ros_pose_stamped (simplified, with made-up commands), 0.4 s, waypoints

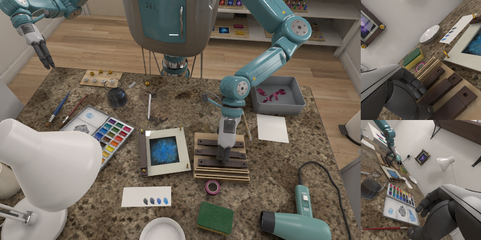R 477 -319 173, 22 26 -94, 61 72 34, 34, tips 15 23 124, 21 71 126, 5 71 125. L 570 352 31, 5 1 -100, -98 -21 -5, 25, tips 15 -26 124, 21 -67 126, 5 -67 125. Base. Camera 946 327 672, -58 -18 -80, -30 95 0
right_pose: {position: {x: 0.4768, y: -0.3191, z: 0.1729}, orientation: {x: 0.339, y: 0.925, z: 0.163, w: 0.062}}
right_gripper: {position: 0.0338}
right_thumb: {thumb_x: 0.0154, thumb_y: 0.0225, thumb_z: 0.1244}
right_index: {index_x: 0.0214, index_y: 0.0714, index_z: 0.1256}
right_middle: {middle_x: 0.0047, middle_y: 0.0712, middle_z: 0.1254}
left_pose: {position: {x: 0.5700, y: 0.3517, z: 0.0307}, orientation: {x: -0.777, y: 0.629, z: -0.016, w: 0.018}}
left_gripper: {position: 0.0254}
left_thumb: {thumb_x: 0.0150, thumb_y: -0.0264, thumb_z: 0.1243}
left_index: {index_x: 0.0211, index_y: -0.0671, index_z: 0.1257}
left_middle: {middle_x: 0.0046, middle_y: -0.0666, middle_z: 0.1255}
base: {forward: 0.0000, left: 0.0000, turn_left: 0.000}

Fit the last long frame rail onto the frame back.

right_pose: {position: {x: 0.4768, y: -0.3192, z: 0.1729}, orientation: {x: 0.339, y: 0.925, z: 0.163, w: 0.062}}
right_gripper: {position: 0.0343}
right_thumb: {thumb_x: 0.0148, thumb_y: 0.0220, thumb_z: 0.1251}
right_index: {index_x: 0.0213, index_y: 0.0712, index_z: 0.1258}
right_middle: {middle_x: 0.0047, middle_y: 0.0711, middle_z: 0.1253}
left_pose: {position: {x: 0.5689, y: 0.3512, z: 0.0235}, orientation: {x: -0.777, y: 0.629, z: -0.017, w: 0.019}}
left_gripper: {position: 0.0253}
left_thumb: {thumb_x: 0.0151, thumb_y: -0.0269, thumb_z: 0.1246}
left_index: {index_x: 0.0211, index_y: -0.0672, index_z: 0.1257}
left_middle: {middle_x: 0.0036, middle_y: -0.0668, middle_z: 0.1251}
base: {forward: -0.0001, left: 0.0002, turn_left: 0.000}
